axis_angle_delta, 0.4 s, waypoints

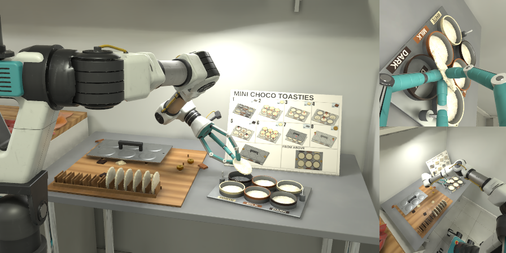R 551 -511 842, -44 -73 -53, -88 22 42, 2, tips 0 -7 200, 10 5 200, -5 2 199. Base. Camera -795 -473 1421, 94 9 -32, 10 -100 1

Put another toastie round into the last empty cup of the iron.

position: 0.1 0.1 -1.8; gripper: 0.0; thumb: 0.0 0.5 -0.1; index: -0.9 -0.5 -0.4; middle: 0.7 -0.3 -0.2
base: 0.0 0.0 0.0
